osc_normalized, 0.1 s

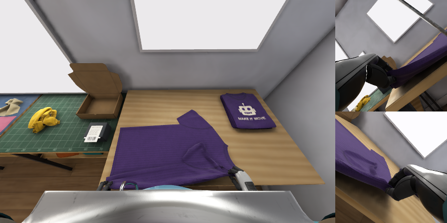R 201 -308 71, 35 0 -94, 94 2 35, 0, tips 16 43 122, 20 58 125, 4 57 125. L 163 276 52, 73 1 -69, -69 -1 -73, 0, tips 15 -43 123, 21 -56 126, 3 -53 124. Base. Head 0 52. Camera 115 0 690, 62 0 -79, 0 -100 0

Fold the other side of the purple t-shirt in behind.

[0.011, -0.002, 0.033, -0.001, -0.011, 0.000, 1.00, 0.000, 0.000, 0.000, 0.000, 0.000, 0.000, 0.000, 0.000, 0.000, 0.025, 0.001, 0.034, -0.001, 0.061, -0.001, 1.00, 0.000, 0.000, 0.000, 0.000, 0.000, 0.000, 0.000, 0.000, 0.000, 0.000, 0.000, 0.000, 0.000, 0.000]
